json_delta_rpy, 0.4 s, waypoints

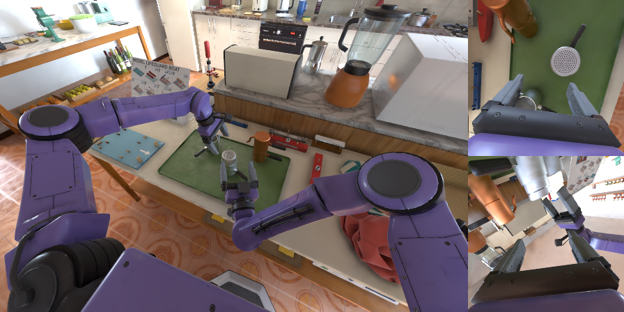R 456 139 176, 88 45 13, -47 86 19, 86. L 577 255 137, 16 -27 -95, -97 11 -20, 86. Base. Camera 123 27 632, 62 23 -75, 34 -94 0

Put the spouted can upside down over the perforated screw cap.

{"right": {"position": {"x": 0.1, "y": -0.1, "z": 0.0}}, "left": {"position": {"x": 20.3, "y": 30.8, "z": -2.9}, "rotation": {"roll": -12.8, "pitch": 0.6, "yaw": 27.1}}, "base": {"forward": 0.2, "left": 0.0, "turn_left": 0.0}}
